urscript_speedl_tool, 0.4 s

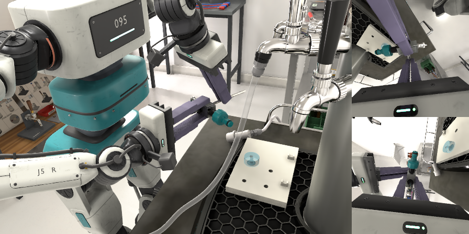R 36 364 603, 69 1 72, -1 100 -1, 26. L 86 355 636, 38 89 24, -53 0 85, 5. Base. Camera 1417, -4 54 84, 100 7 0

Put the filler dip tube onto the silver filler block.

speedl(in_tool([0.000, 0.000, 0.000, 0.00, 0.00, 0.00]), a=5) # right
rq_move(255) # right
speedl(in_tool([-0.013, 0.001, 0.007, 0.00, 0.00, 0.00]), a=5) # left
rq_move(255) # left
set_base([0.000, 0.000, 0.000])
